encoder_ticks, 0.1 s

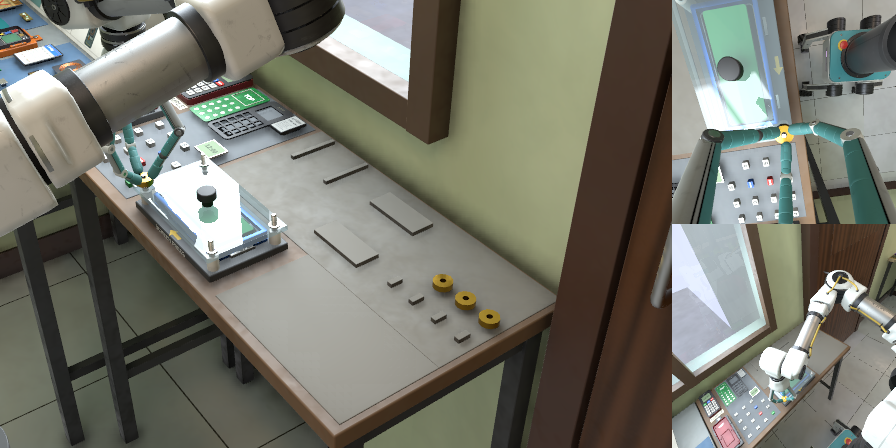R joints 113 2 -101 120 100 -73 -32, 371 166 63, 0 0 -100, -84 55 0, 15, tips 0 -12 197, 15 5 197, -10 9 197. Torso joints 261. Base. Camera 42 -926 782, 42 69 -59, 86 -51 1
3336,2070,904,3413,3183,1213,1689,15,0,-12,197,15,5,197,-10,9,197,261,0,0,2048

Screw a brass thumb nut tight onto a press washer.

3357,2059,882,3413,3189,1237,1941,0,0,1,192,-9,-5,189,9,-5,189,255,0,0,2048
